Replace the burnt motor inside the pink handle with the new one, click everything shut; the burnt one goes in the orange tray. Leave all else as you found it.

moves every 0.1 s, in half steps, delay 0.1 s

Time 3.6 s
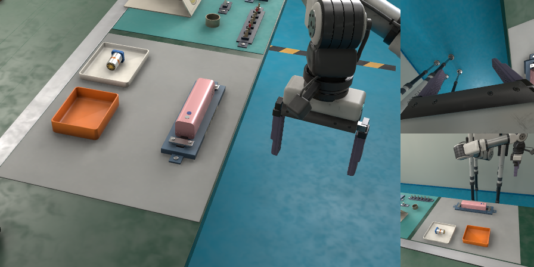C540 R548664426501600494408503538110e552624517

hold
B501498500
B504492500
B508484500
B512476500
B515469500
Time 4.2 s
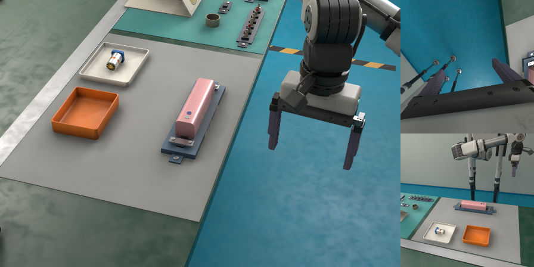C540 R546664432501600494408503538110e550624524

B517465501
B519462501
B519462500
B518463500
B516466500
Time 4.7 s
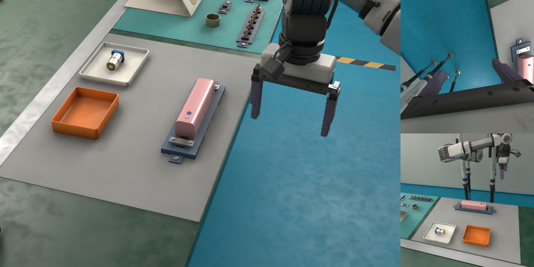C540 R541664451501600494408503538110e545624540

B514471501
B511478500
B508485500
hold
hold
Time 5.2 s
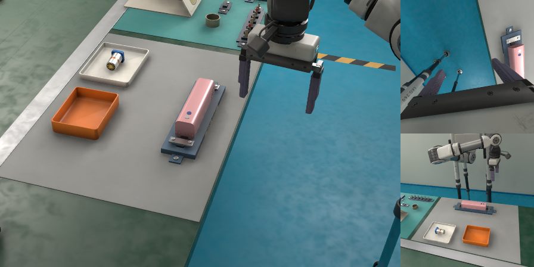C540 R537664465501600494408503538110e540624556

hold
hold
hold
hold
hold
R498502502
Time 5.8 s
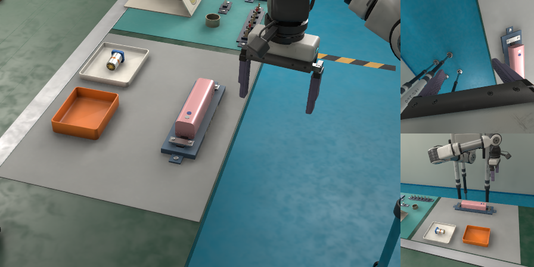C540 R537664464501600494408503538110e540624556

R492504508496498498500e508506514
R482508516490496494500e518512530
R470514526486494492500e527518546
R460518536480494494500e539522558
R451520545474494496500e551528569
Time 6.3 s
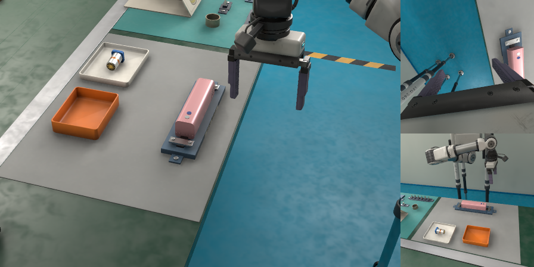C540 R531667470506598484407511534110e546628565

R445522557470492498500e563534575
R439524567468492502500e573538577
R437522577466496508500e583540575
R439520583466498516500e591536569
R443518589468500520500e593538561
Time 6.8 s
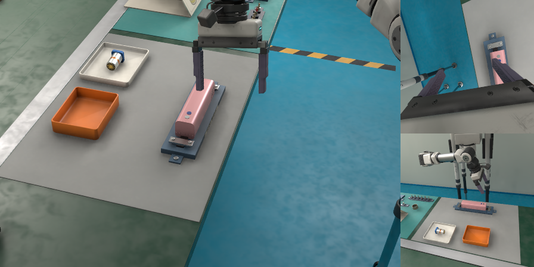C540 R515673488503589455404516524110e566638585

R451516589474502522500e587536549
R459514584480502524500e582530539
R469512574484504522500e572524529
R477510558488504518500e558516521
R486506538494502512500e536512512
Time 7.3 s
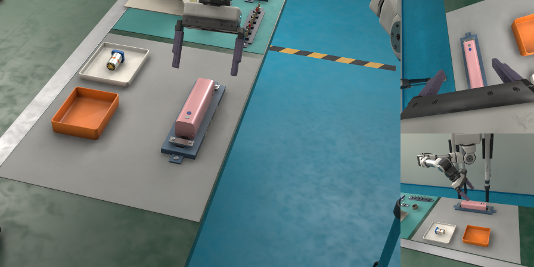C540 R506677507487578439403503525110e583645594

R494504518498502506500e516504504
R498500506
hold
hold
hold
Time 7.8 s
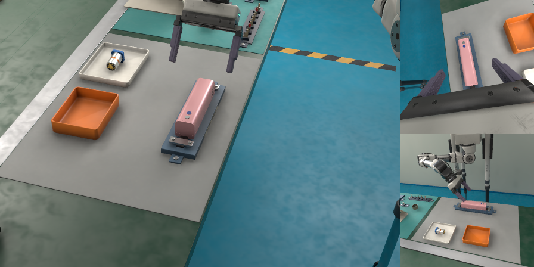C540 R504677511483577438403500526110e588646596

hold
R496510482500500500460
R492522462500500500460
R491544450500498498460
R491560452
R494566470500500500460
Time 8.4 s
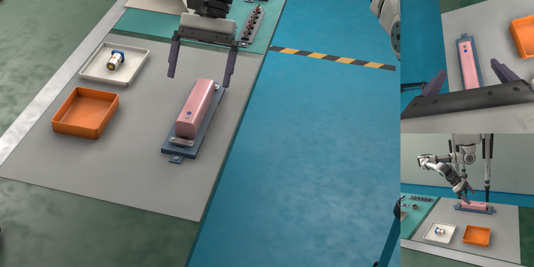C540 R503684503485577438403501525098e583647594

R498560490500502502468
R500544500
R500526500500500500500
R500512500
hold
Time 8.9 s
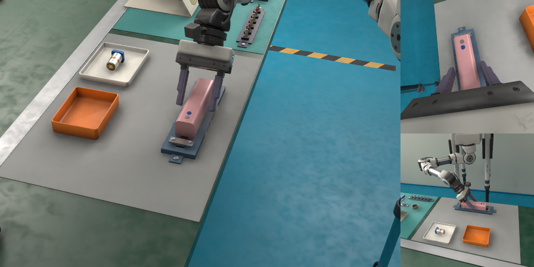C540 R502696500484577438403500525058e581652594

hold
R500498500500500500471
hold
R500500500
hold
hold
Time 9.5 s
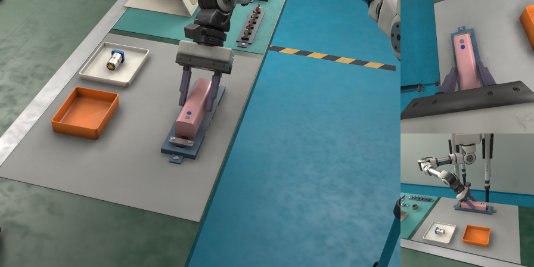C540 R502696500484577438403500525041e581653594

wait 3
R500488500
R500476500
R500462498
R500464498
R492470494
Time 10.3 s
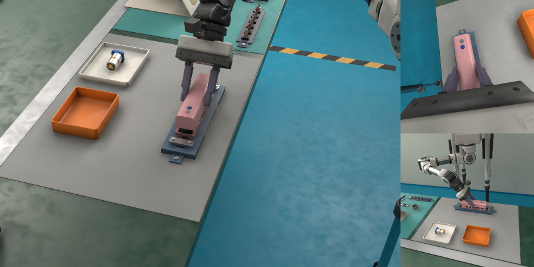C540 R502691500484577438403500525039e581651594

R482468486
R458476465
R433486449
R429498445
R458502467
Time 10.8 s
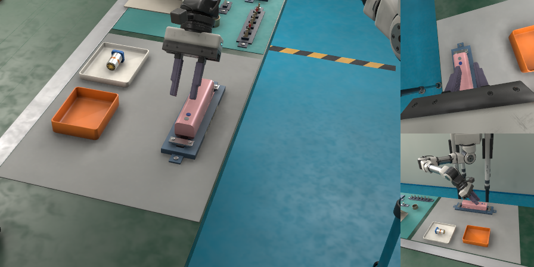C540 R492685492485577438403501525029e566646586

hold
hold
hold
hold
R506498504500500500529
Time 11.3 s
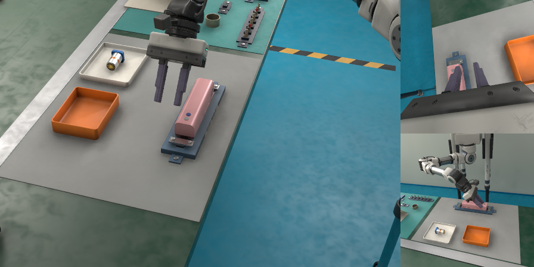C540 R488685489484577438403501525029e564646585

R512496508
R518496512
R528498518
R546506535502500500500
R561518545
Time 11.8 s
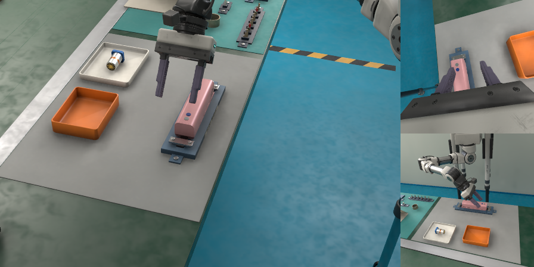C540 R493685493484577438403500525058e569646588

R548536535502500498500
R524548516
R508544504
R502530502
R500516502
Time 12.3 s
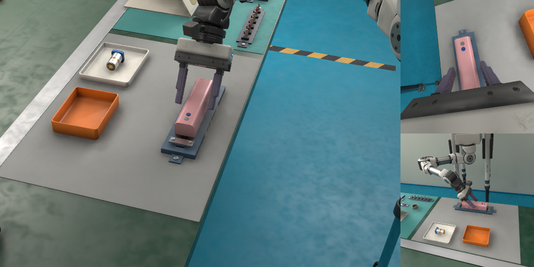C540 R502694499485578439403501525058e579650593

hold
hold
R500500500500500500471
hold
hold
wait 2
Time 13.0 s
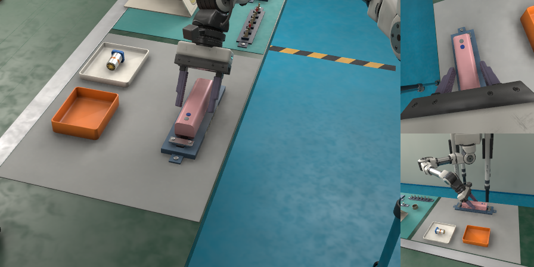C540 R502696499485578439403501525050e579651593

hold
hold
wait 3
R500484500
R500468498
R498460498
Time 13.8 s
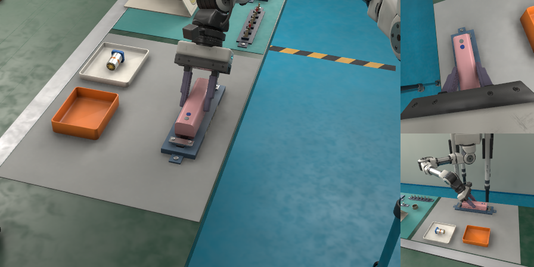C540 R502693499485578439403501525039e579650593

R492462494
R470470478
R445482457
R423496441498500502500
R413510435
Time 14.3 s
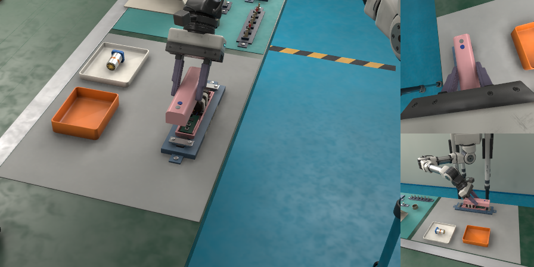C540 R493686493485578439403501525039e567646587

R415524435
R421540439498500502500
R439554455
R462562474
R482548490
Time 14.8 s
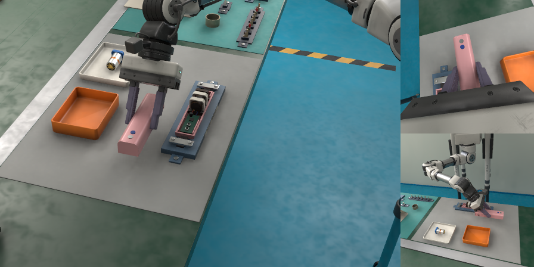C540 R475694478485577438403501525039e551650575

R494528498
R500514500
hold
hold
hold
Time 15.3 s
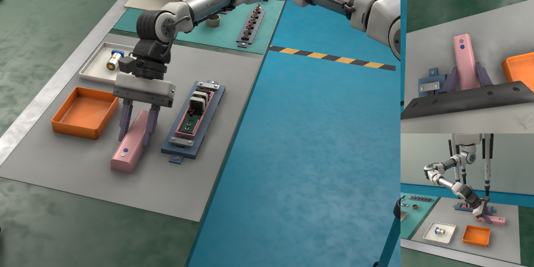C540 R473702477484577438403500525039e549654573

R500498500500500500519
hold
hold
hold
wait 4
R500482500
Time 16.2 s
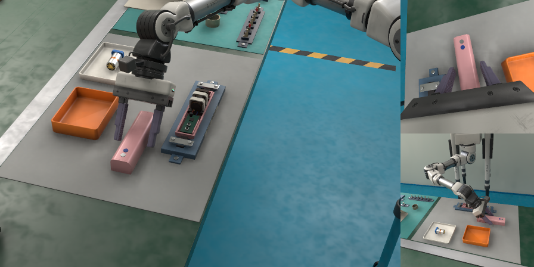C540 R473701477484577438403500525058e549654573

R504460502500500500487
R514438512
R526428524
R541434543502500500500
R557450557
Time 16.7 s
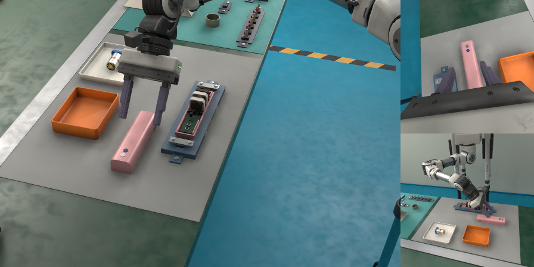C540 R477688481484577438403500525056e552648576

R567466567
R571482571502500498500
R571494571
R571502571
R565514567
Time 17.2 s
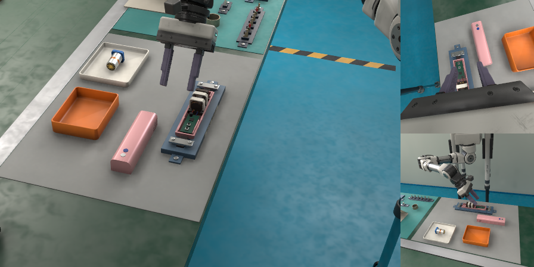C540 R496681501483578439403499526045e576646591

R555526557502500498500
R534536534
R516536514
R504524504
hold
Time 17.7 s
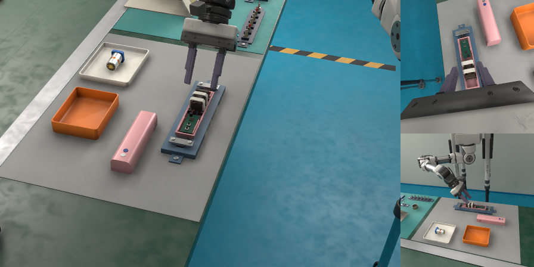C540 R505688509484578440403500526045e587651596

hold
hold
R500518500498500500500
R500536500
R498536500
R500524500
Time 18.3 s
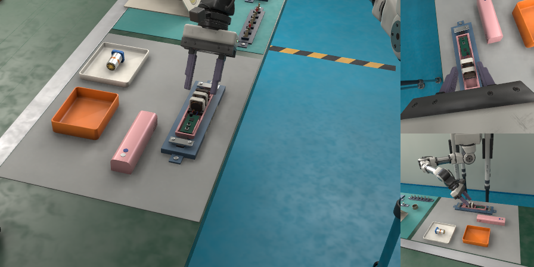C540 R504693509484578439403500526045e587654596

R500512500
hold
hold
R500500500500500500476
hold
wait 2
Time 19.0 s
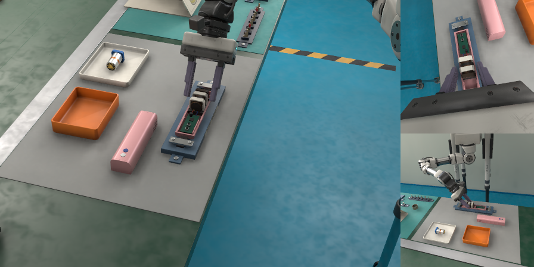C540 R504696509484578439403500526045e587655596

hold
hold
hold
hold
R500486500
R500472498
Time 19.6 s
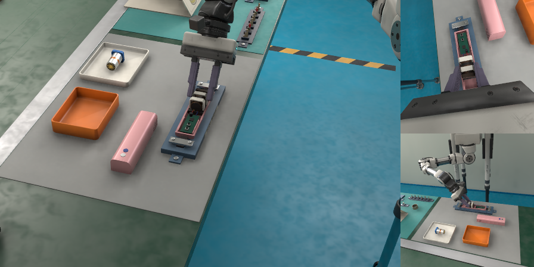C540 R504696509484578439403500525031e587655596

R500464498
R496462498
R478460494e476470492
R456462489e454472483
R432482481
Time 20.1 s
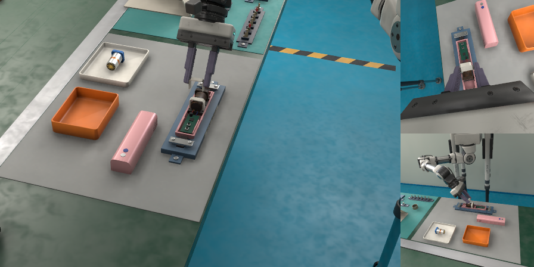C540 R501686508484578439403500526031e585649595

R418508477
R424540479
R438564485
R462568492
R484560498
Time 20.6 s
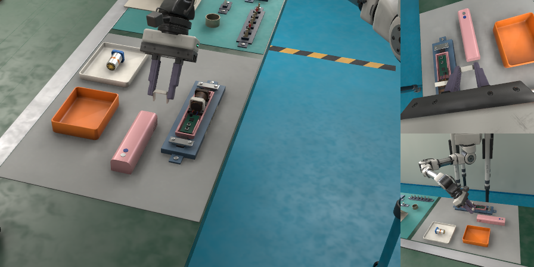C540 R483694503485578439403501525031e568651588

R498540500
R500522502
R500510500
hold
hold
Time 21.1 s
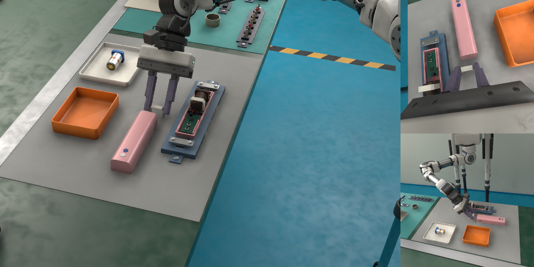C540 R482701503484578439403500526031e567656587

hold
R500498500500500500514
hold
R500500500
hold
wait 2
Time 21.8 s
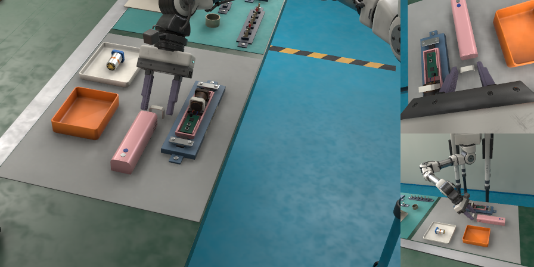C540 R482701503484578439403500526045e567656587

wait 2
R500482500
R502462500
R514442500
R528432500
R552440501
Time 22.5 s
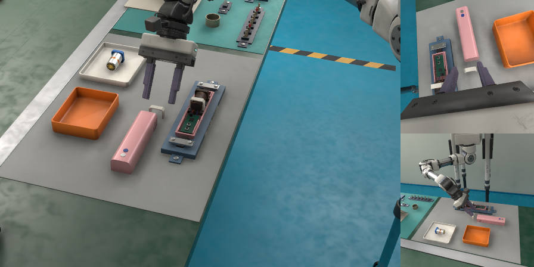C540 R485690503484578439403500526045e569650588

R572460501
R578490501
R570518501
R546542501
R520550500
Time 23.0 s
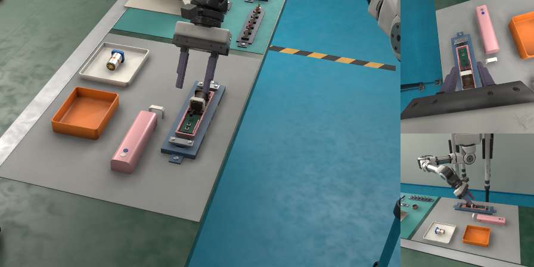C540 R502689503484578439403500526045e582650594

R506542500
R500526500
R500512500
hold
hold
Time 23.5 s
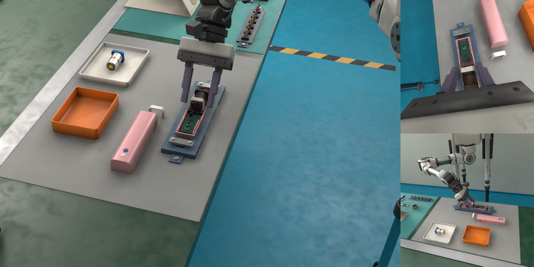C540 R503696503484578439403500526045e583653594

R500500500500500500476
hold
hold
hold
hold
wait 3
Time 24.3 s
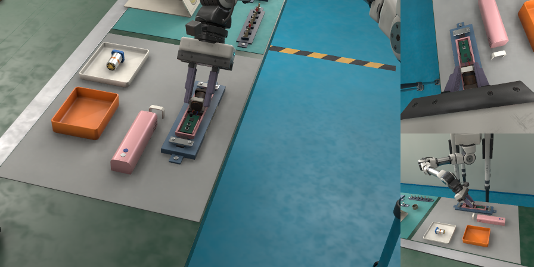C540 R503696503484578439403500526031e583653594

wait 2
R500486500
R500472500
R498464500
R490464502
R466474514
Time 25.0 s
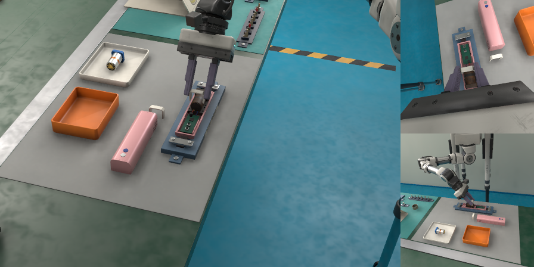C540 R503690503484578439403500526031e583651594

R440490525
R424516533
R426540531
R448556521
R474560512
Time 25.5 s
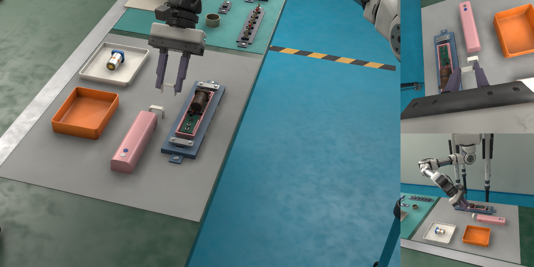C540 R486695510485578439403501525031e573655590

R490544506
R498524502
R500510500
R500504500
hold
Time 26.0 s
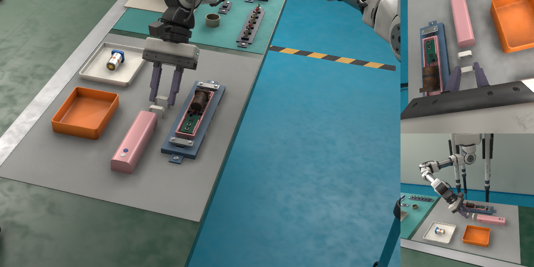C540 R484701511484578439403500526031e572658590

hold
R500498500500500500514
hold
R500500500
hold
hold
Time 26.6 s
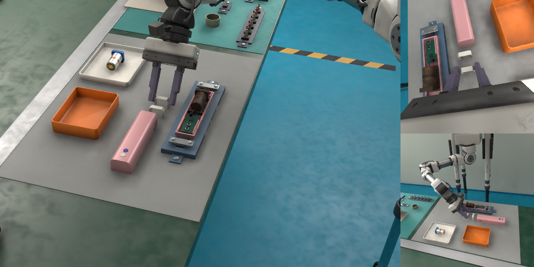C540 R484701511484578439403500526042e572658590

hold
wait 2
R500478500
R504454498500500500495
R524436492
R550436485498500500500
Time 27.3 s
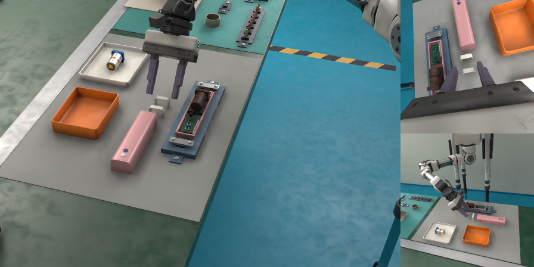C540 R486693510484578439403500526044e573654590

R574458479496500502500e552474521
R586488475
R566520481
R536540490
R514542496
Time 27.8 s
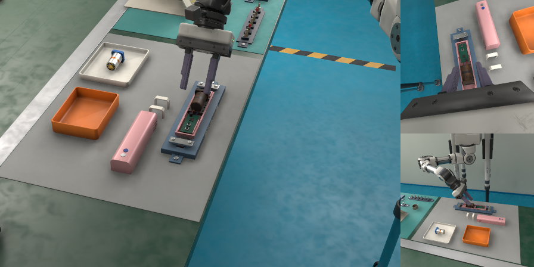C540 R503690506483577438403499526040e584650595

R504532500
R502516500498498500500
R500506500
R500500500500500500500
R500500500500500500475
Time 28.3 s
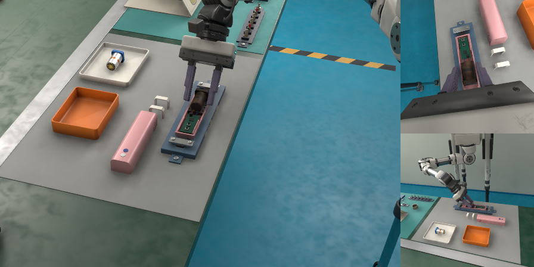C540 R504696505484576437403500525040e586655595

hold
hold
hold
hold
hold
